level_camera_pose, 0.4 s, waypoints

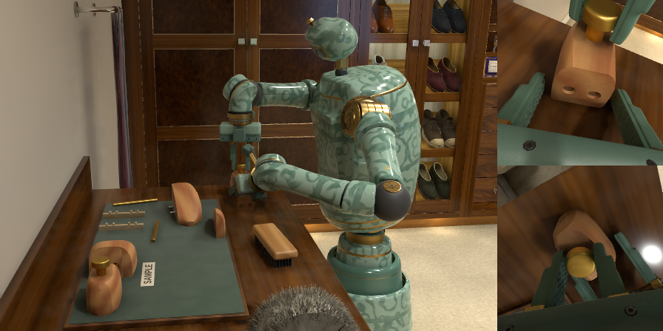R -20 419 1515, 1 100 -1, 100 -1 -8, 28. L -5 482 1477, -30 49 82, 94 -2 35, 73. Base. Camera 499, 0 27 96, 100 -1 0
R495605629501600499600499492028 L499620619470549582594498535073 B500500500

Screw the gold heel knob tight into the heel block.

R495605629501600499600499492019 L500618615468550581593499537075
